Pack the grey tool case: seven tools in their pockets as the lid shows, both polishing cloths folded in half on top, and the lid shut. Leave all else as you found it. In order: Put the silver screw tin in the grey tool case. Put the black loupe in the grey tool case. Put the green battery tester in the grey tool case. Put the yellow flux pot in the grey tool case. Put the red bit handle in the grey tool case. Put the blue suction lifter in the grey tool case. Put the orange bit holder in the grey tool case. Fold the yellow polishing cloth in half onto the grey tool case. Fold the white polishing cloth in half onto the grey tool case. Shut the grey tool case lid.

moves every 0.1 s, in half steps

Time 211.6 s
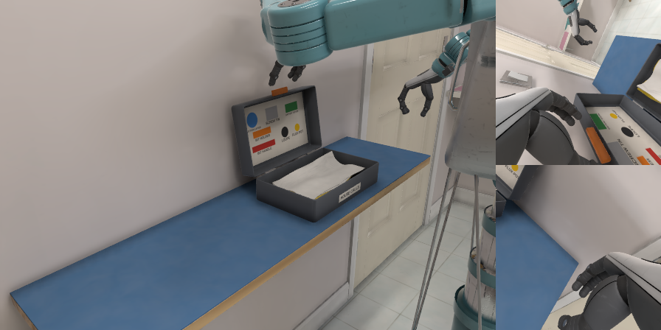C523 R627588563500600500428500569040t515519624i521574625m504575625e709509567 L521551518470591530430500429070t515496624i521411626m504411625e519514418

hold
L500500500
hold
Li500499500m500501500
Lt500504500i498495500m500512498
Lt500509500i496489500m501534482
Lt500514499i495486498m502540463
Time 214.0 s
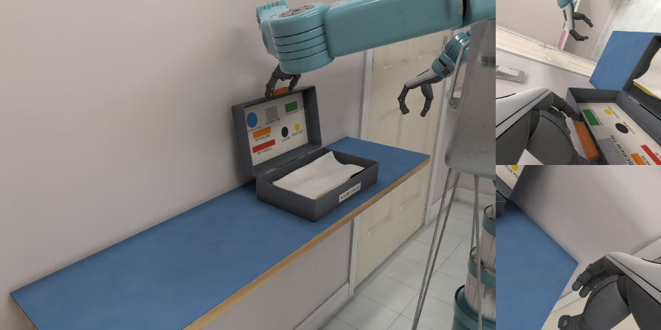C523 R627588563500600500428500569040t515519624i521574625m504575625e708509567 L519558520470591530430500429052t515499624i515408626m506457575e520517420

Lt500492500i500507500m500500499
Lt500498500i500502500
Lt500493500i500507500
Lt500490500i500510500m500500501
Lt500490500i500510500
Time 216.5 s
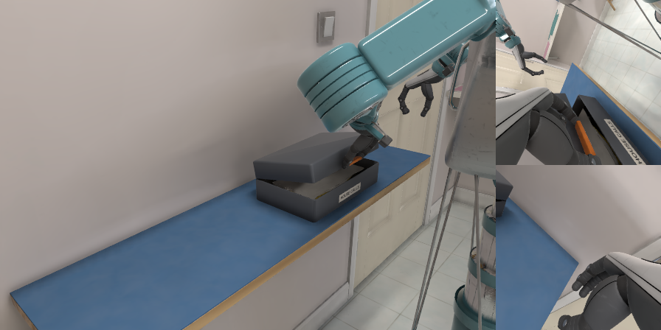C523 R627588563500600500428500569040t515519624i521574625m504575625e708509567 L561596480469591530430500429035t515487625i514419625m506455564e529530387

L504554492
L500534497
L499524498
L499520498
L497518500
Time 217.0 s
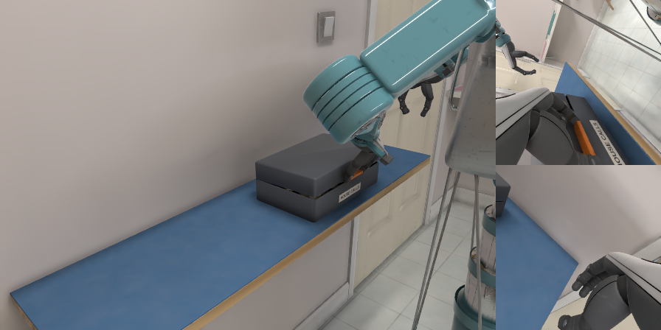C523 R627588563500600500428500569040t515519624i521574625m504575625e708509567 L562603479469590530430500429035t515487624i514419625m506455564e532534387

L497516500
L497516500
Lt502470494m500499499
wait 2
L497506500t501477496i504523496
L497504500t500492500i501508500
L497502500t500501500i500499500
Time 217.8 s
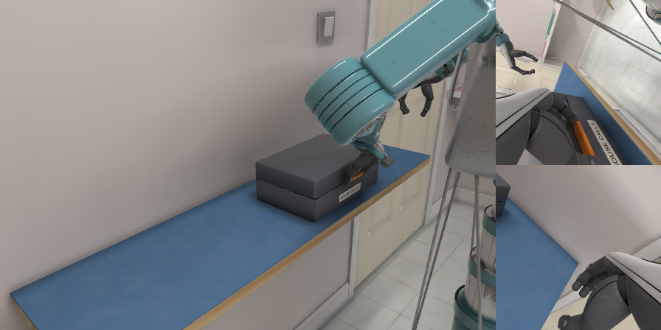C523 R627588563500600500428500569040t515519624i521574625m504575625e708509567 L562604479469590530430500429036t514488624i514419625m506454563e532535387

L497500500t500501500
L499498498t500502500i500499500
L500492497t500502500i500499500
L505474491500498500500t500506500i500496500m500501502
L507454484499496498500t501510500i501490500m500502506
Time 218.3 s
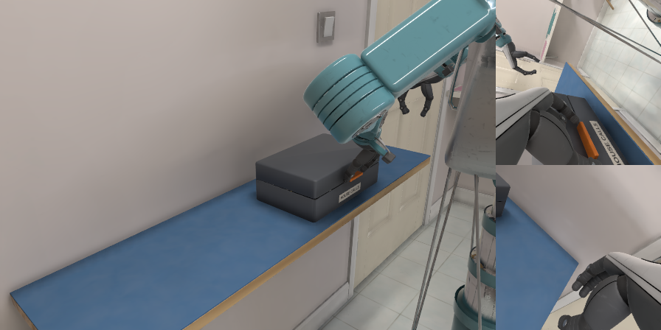C523 R627588563500600500428500569040t515519624i521574625m504575625e708509567 L562600478469591529431499428044t514493625i513413625m506455564e532534386

L498436468496488495500t501508500i502491500m500502507
L479428458494478492500i502496500m500501507
L459436453491472489500m500500506
L446450453491468486500
L439458454490466485500
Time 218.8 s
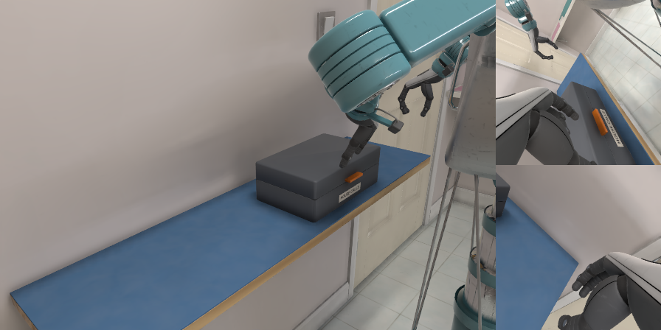C523 R627588563500600500428500569040t515519624i521574625m504575625e708509567 L554585466473595516448500414052t515499625i515407625m506457574e531520375

L439460457492464484500
L440462458493466485500
L443466459494468487500
L455472467496474488500
L468480477498482491500
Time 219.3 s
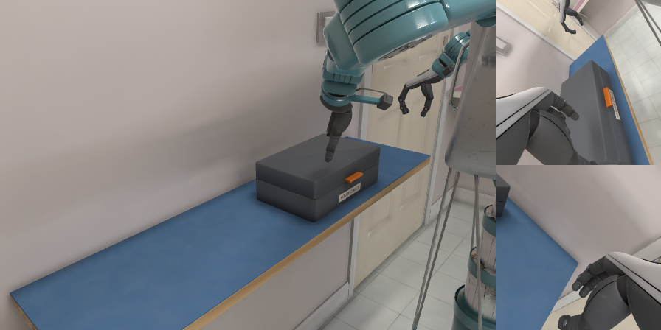C523 R627588563500600500428500569040t515519624i521574625m504575625e708509567 L541576456482598505473500404052t515499625i515407625m506456574e535505364

L484490490
hold
L500500500
hold
hold
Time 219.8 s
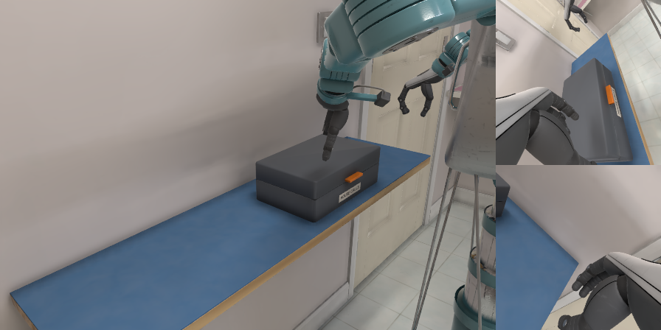C523 R627588563500600500428500569040t515519624i521574625m504575625e708509567 L540576455483598505475500403052t515499625i515407625m506456574e536503363

hold
hold
hold
hold
